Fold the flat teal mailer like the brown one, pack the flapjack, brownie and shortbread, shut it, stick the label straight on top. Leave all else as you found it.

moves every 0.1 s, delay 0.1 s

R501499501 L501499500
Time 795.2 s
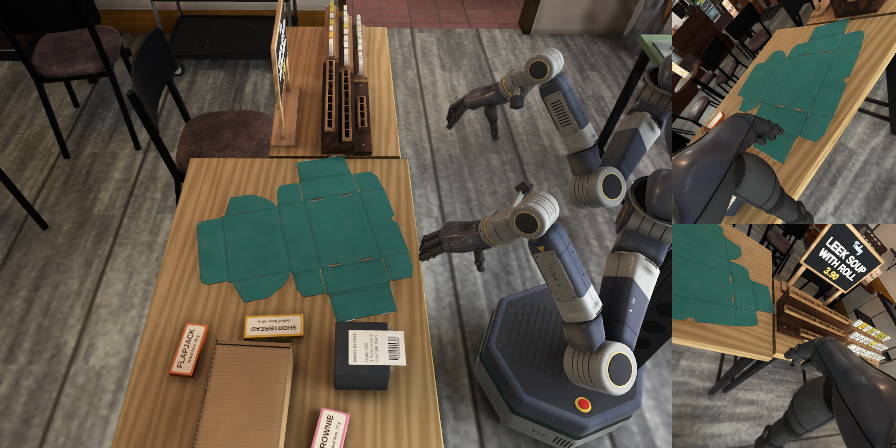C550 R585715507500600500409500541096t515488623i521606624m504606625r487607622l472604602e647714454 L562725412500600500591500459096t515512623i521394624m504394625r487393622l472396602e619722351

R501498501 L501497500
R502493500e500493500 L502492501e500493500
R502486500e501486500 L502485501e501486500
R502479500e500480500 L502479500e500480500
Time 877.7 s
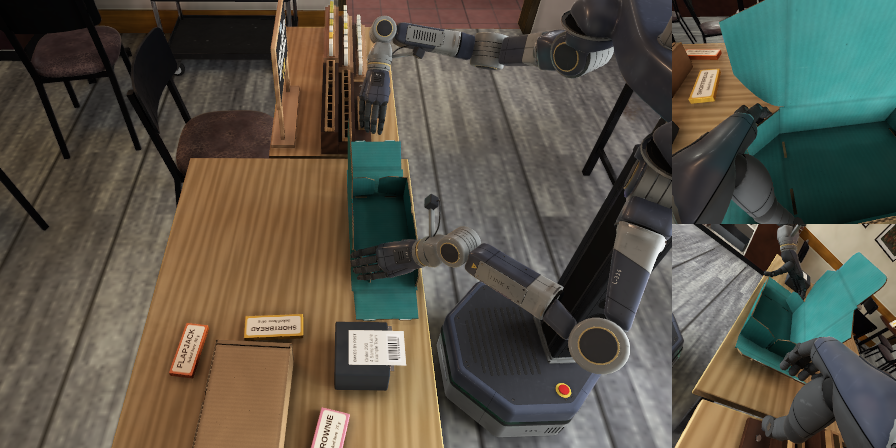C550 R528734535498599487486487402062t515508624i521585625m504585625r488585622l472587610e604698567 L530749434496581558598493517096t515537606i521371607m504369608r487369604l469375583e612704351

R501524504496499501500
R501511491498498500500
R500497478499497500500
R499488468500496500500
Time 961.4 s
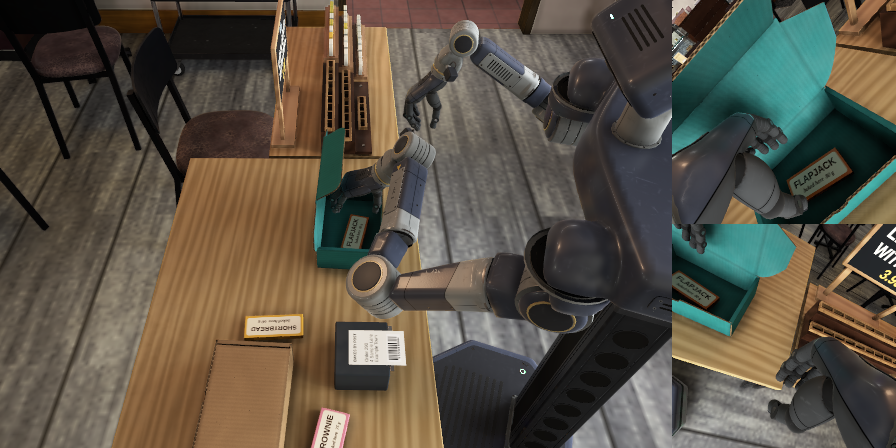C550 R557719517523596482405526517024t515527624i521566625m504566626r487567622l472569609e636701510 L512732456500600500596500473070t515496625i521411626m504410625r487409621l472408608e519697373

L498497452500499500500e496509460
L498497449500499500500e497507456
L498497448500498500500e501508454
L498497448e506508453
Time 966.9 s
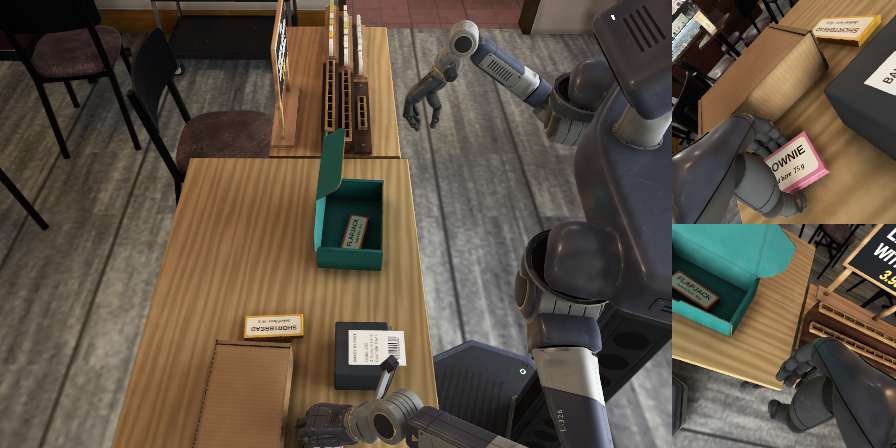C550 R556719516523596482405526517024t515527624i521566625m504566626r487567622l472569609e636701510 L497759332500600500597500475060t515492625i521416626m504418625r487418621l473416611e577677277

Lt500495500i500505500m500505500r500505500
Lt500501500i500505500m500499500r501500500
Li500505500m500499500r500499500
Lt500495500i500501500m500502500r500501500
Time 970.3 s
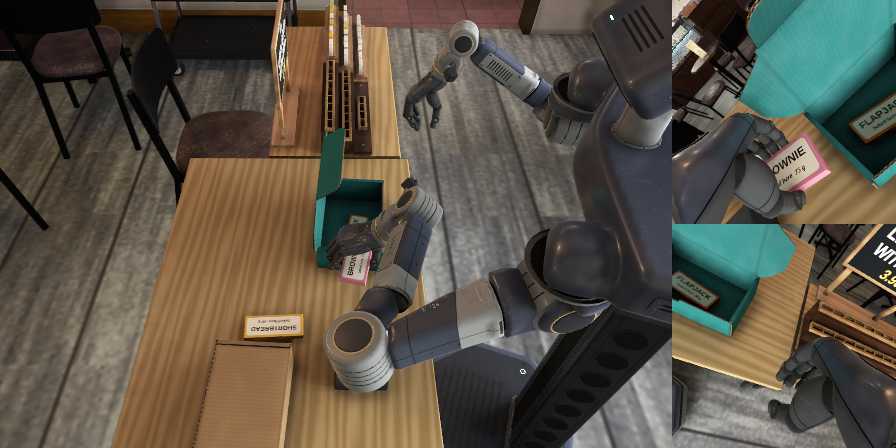C550 R557719516523596482405526517024t515527624i521566625m504566626r487567622l472569609e636701510 L510730421500600500597500475053t516490624i521421625m504422625r487422622l472409609e508679344

L503500551500501500500e500500552
L503501550e504500549
L503502548501501500500e507500545
L503506545e509501540
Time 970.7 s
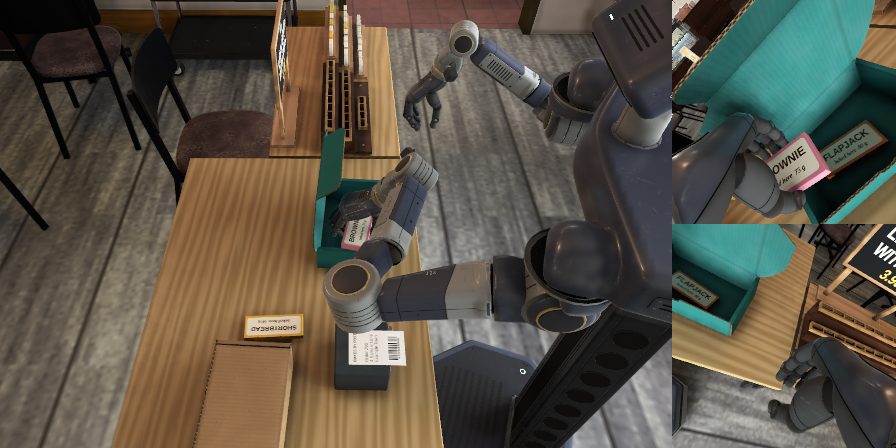C550 R557719517523596482405526517024t515527624i521566625m504566626r487567622l472569609e636701510 L511731444500600499597499474053t516490624i521421625m504422625r487422622l472409609e509679366

L501516536501501501500
L500526527
L499534516
L498536508e508514507
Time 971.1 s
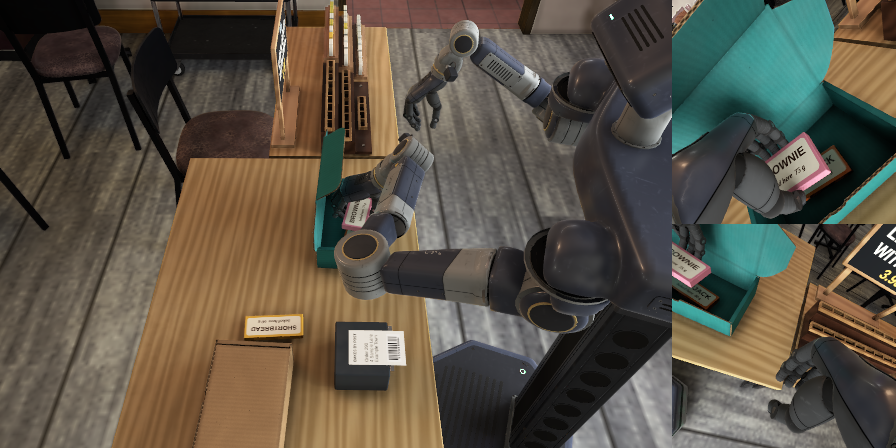C550 R557719517523596482405526517024t515527624i521566625m504566626r487567622l472569609e636701510 L512740459500600499596500473053t516490624i521421625m504422625r487422622l472409609e514684378

L498530502
L500523500
L501516499
L500509498
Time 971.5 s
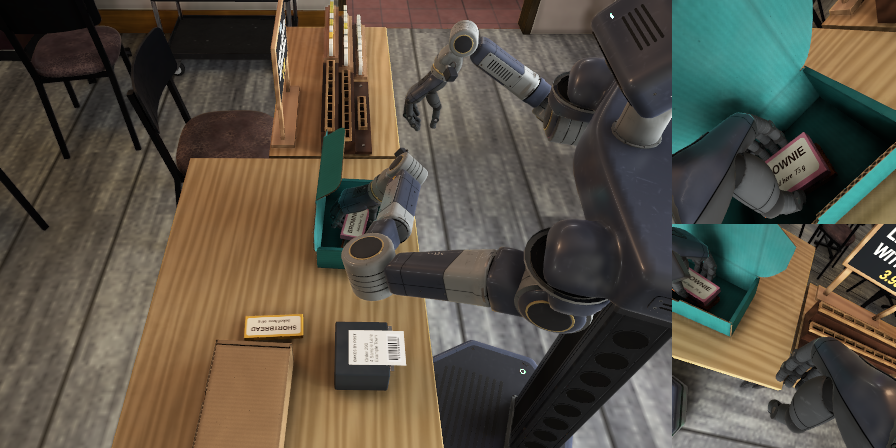C550 R557719516523596482405526517024t515527624i521566625m504566626r487567622l472569609e636701510 L511752461500600500596500473053t516490624i521421625m504422625r487422622l472409609e516688379

L500504498
hold
hold
hold
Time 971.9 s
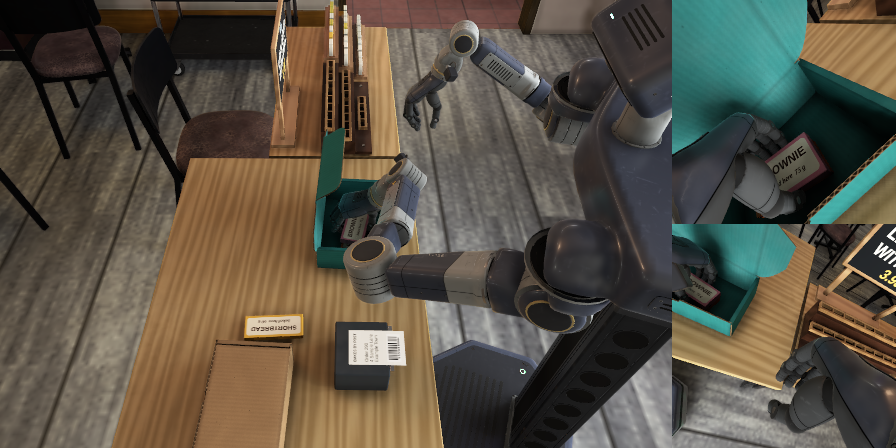C550 R557719516523596482405526517024t515527624i521566625m504566626r487567622l472569609e636701510 L511754461500600500596500473053t516490624i521421625m504422625r487422622l472409609e516689378

hold
Lt498488499i499506500r501503499
L500498498
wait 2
Lt500487499r500502500
hold
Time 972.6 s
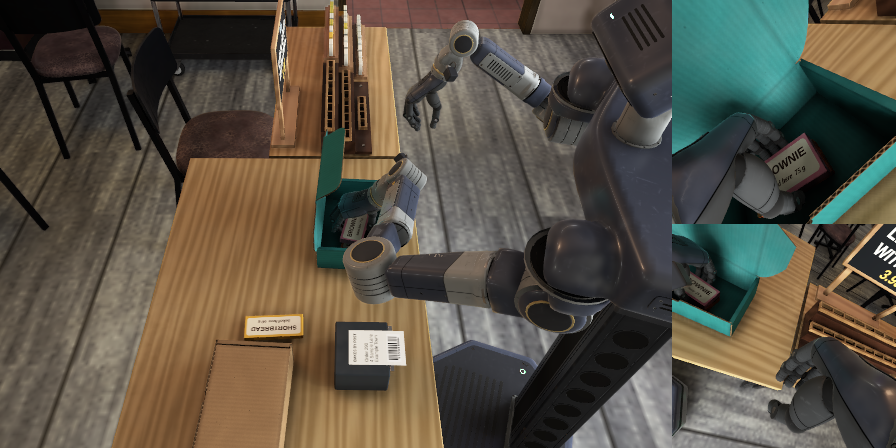C550 R557719516523596482405526517024t515527624i521566625m504566626r487567622l472569609e636701510 L511754461500600500596500473053t515490624i521421626m504422625r488423621l472409609e516689378

Lt500494500i500503500m500502500r500501500
Lt499500500i500501500m500501500r500501500
Lt500502500i500499500m500499500r500499500l500499499
Lt500502500i500497500m500497500r500497500l500497499
Lt500503500i500496500m500496500r500495500l500495498
Lt500507500i500491500m500490500r500489500l500492497
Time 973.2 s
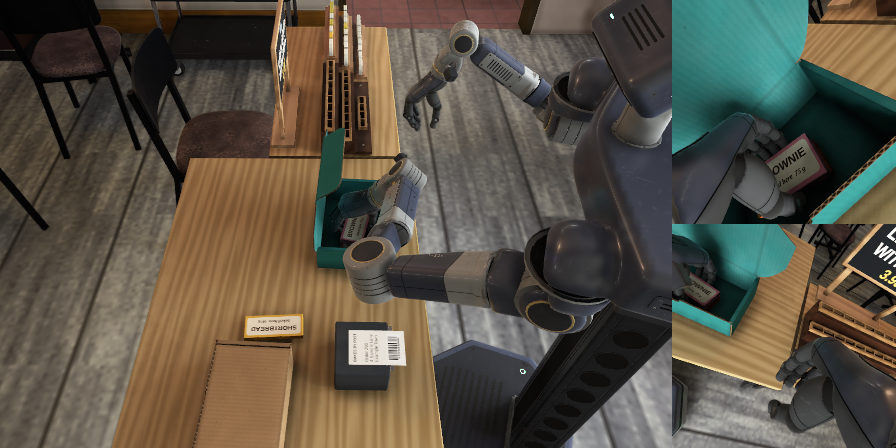C550 R557719516523596482405526517024t515527624i521566625m504566626r487567622l472569609e636701510 L511754461500600500596500473058t515492624i521419626m504420625r488420621l472409609e516689378

Lt500504500i500492500l500495498
Ll500499500
Lr500498500l500503501
Lr500499500l500504502
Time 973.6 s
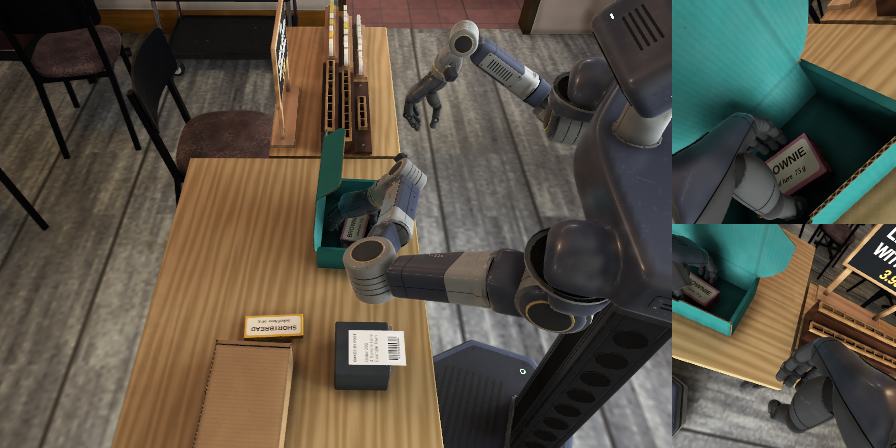C550 R557719516523596482405526517024t515527624i521566625m504566626r487567622l472569609e636701510 L511754461500600500596500473071t515497624i521411626m504411625r488410621l472405607e516689378

L501488498
L502468498e493485499
L502454497e491478499
L503450496e492477499
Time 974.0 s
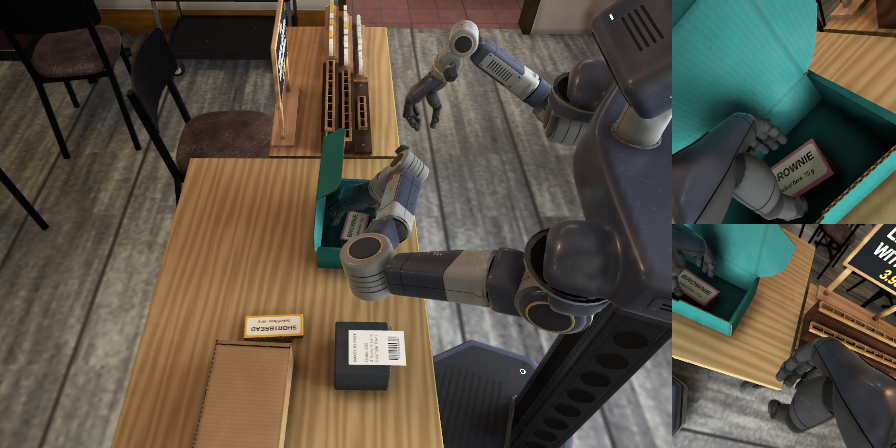C550 R557719516523596482405526517024t515527624i521566625m504566626r487567622l472569609e636701510 L511742460499600500596501473071t515497624i521411626m504410625r488410621l472408608e514683378

L504462495e495483499
L502483497
hold
L500500499
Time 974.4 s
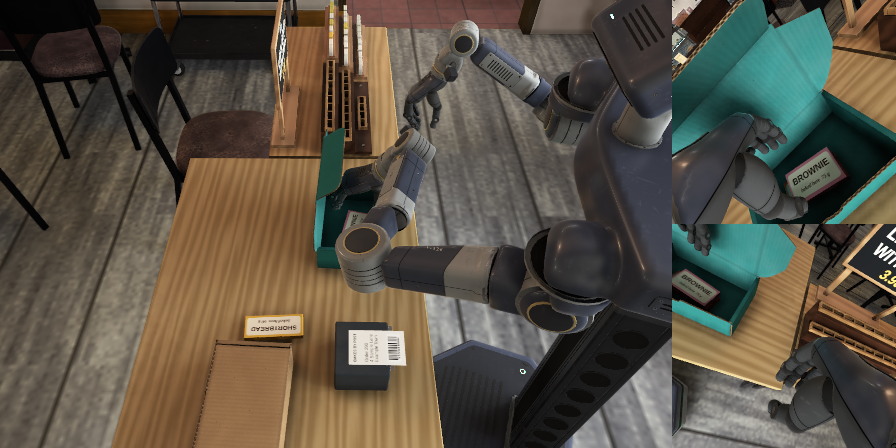C550 R557719516523596482405526517024t515527624i521566625m504566626r487567622l472569609e636701510 L512732459500600500596500473071t515497624i521411626m504410625r488410621l472408608e512679377

hold
L501499494500501500500
L501499486
L500498474500502500500
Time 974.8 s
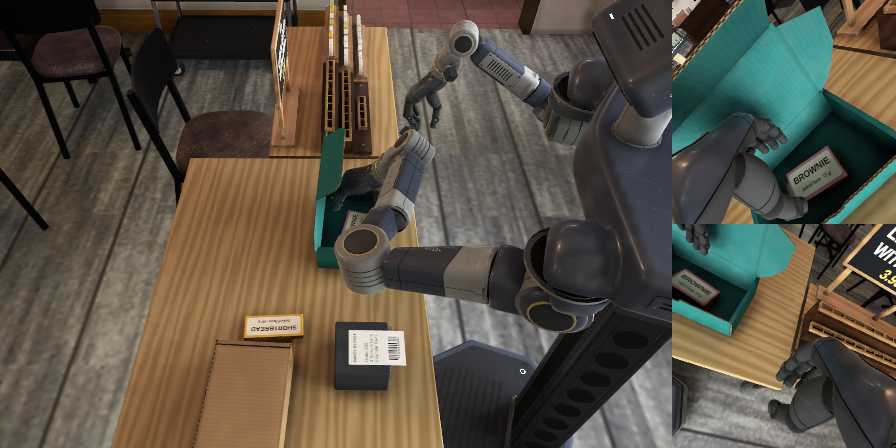C550 R557719517523596482405526517024t515527624i521566625m504566626r487567622l472569609e636701510 L512732457500600500596500472071t515497624i521411626m504410625r488410621l472408608e512679375

L499497461500504500500e489500463
L498497452500504500500e489499453
L498497448500504500500e492498447
L499497446500505499500e497498444
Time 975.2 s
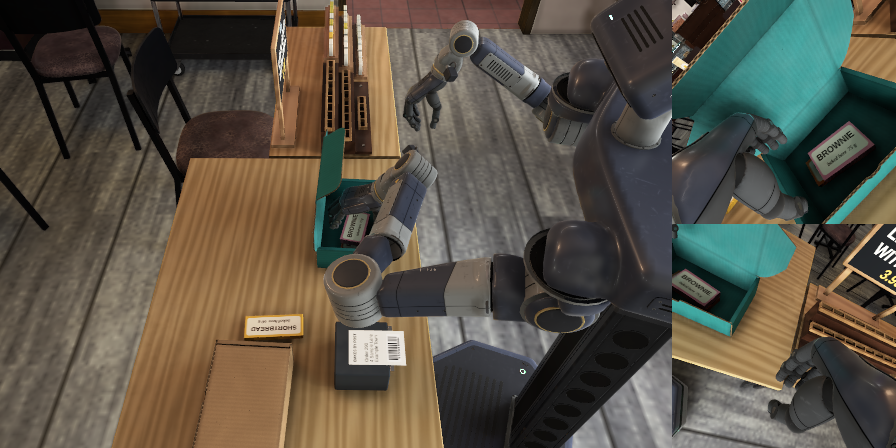C550 R556719516523596482405526517024t515527624i521566625m504566626r487567622l472569609e636701510 L511731441499600500595501467071t515497624i521411626m504410625r488410621l472408608e508679361

L500497446500505499500e502498441
L499497446500505500500e507495438
L498497446499505500500
L493497451499506500500
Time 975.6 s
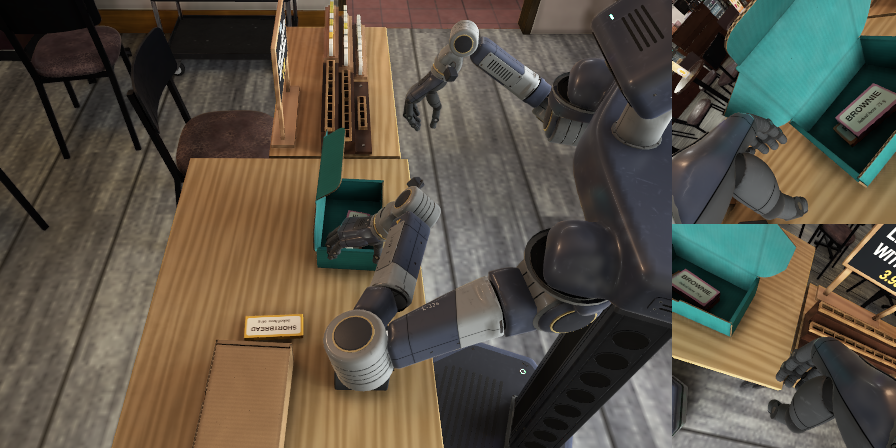C550 R557719516523596482405526517024t515527624i521566625m504566626r487567622l472569609e636701510 L511730414500600500591500459071t515497624i521411626m504410625r488410621l472408608e511677328

L484498458500507500500e523487442
L472499468500509500500
L460499478499511500500
L453499487500512500500
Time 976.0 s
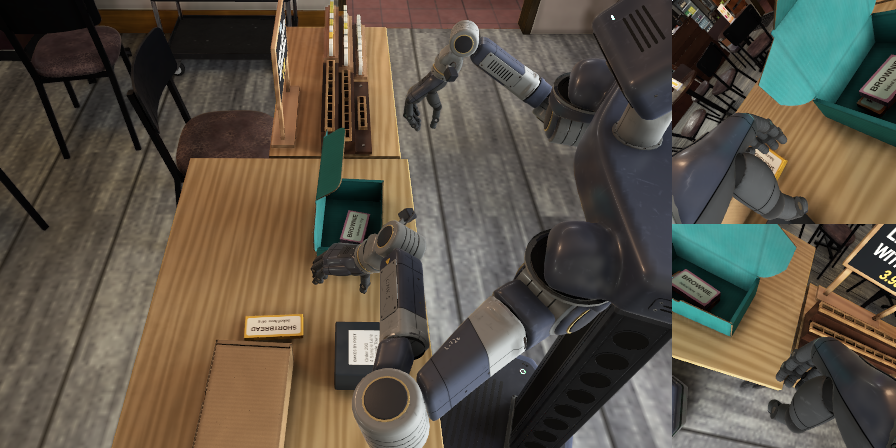C550 R557719516522596482405526517024t515527624i521566625m504566626r487567622l472569609e636701510 L502729400500600500586500449071t515497624i521411626m504410625r488410621l472408608e519673310

L451499492500514500500
L452499496500516500500
L455499499500518500500e494490507
L460499500501519501500t500497500m500501500r500501500l500501500e493495509
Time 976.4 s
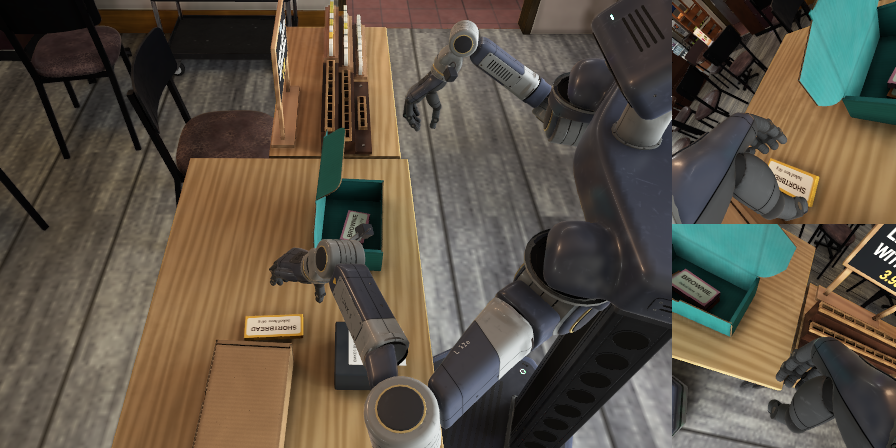C550 R556719516523596482405526517024t515527624i521566625m504566626r487567622l472569609e636701510 L478729398501600499570499428071t515497624i521411626m504410625r488410621l472408608e521666305

L467500499501519501500t501493500i500502500m500502500
L478501497500519501500t500498500i501500500m500501500
L490502494500519501500t500501500
L497503492500519500500
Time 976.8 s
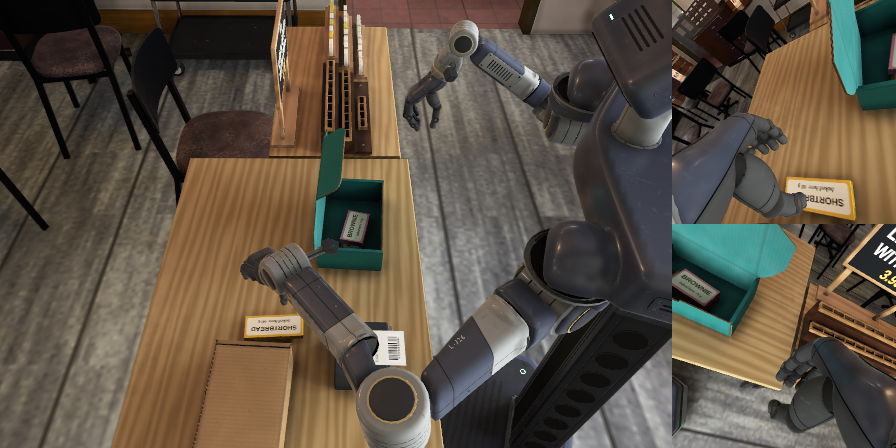C550 R556719516523596482405526517024t515527624i521566625m504566626r487567622l472569609e636701510 L467730397500600500547500412067t515494624i521411626m504412625r488411621l472409608e519670308

L500503490500519500500
L500503490500519501500i499500500
L500504490500519501500
L501508492500517500500
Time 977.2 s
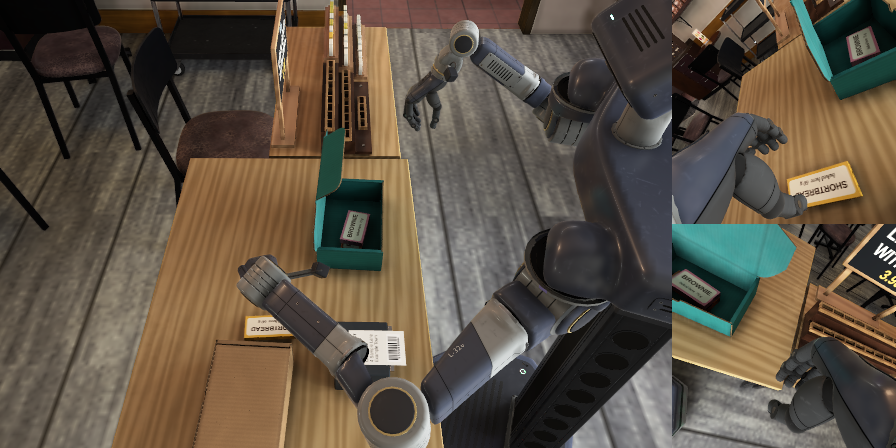C550 R557719516523596482405526517024t515527624i521566625m504566626r487567622l472569609e636701510 L466732392500600500520500402069t515495624i521411626m504412625r488411621l472409608e520677309

L501515494500513500500e497510508
L501519496500509500500e498509507
L501518497e499509505
L501512499e500507503
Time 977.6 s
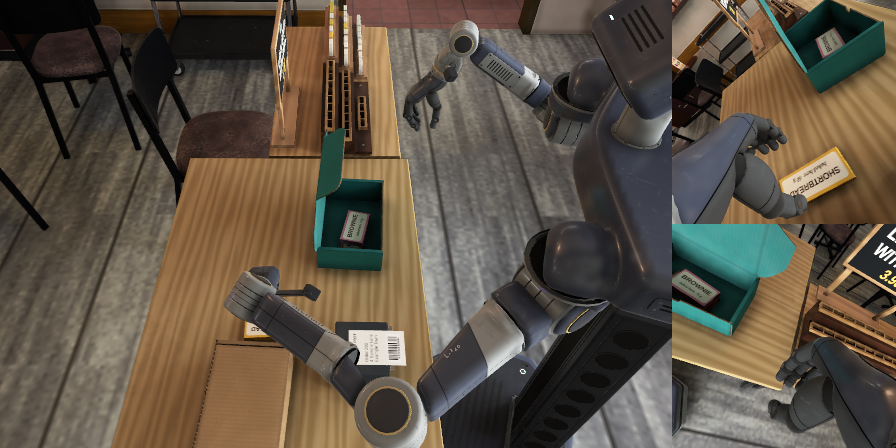C550 R556719516523596482405526517024t515527624i521566625m504566626r487567622l472569609e636701510 L466738391500600500506500400069t515495624i521411626m504412625r488411621l472409608e519680311

L500505499e500503502
hold
hold
hold
hold
